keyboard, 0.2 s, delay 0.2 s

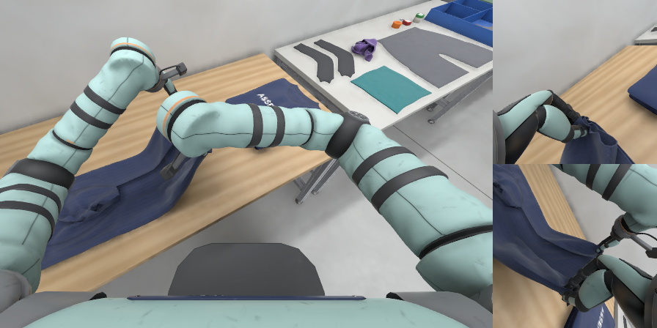R -113 369 268, 18 98 10, -61 3 79, 0, tips 12 26 104, 17 36 103, 3 35 103. L -214 368 463, 22 97 13, 45 1 -89, 0, tips 12 -27 105, 17 -41 105, 3 -40 107. Base. Head 0 53. Camera 1375, 0 86 52, 100 0 0

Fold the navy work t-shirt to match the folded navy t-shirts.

R> d3 w1 L> d3 w1 x1 B -13 22 0.0
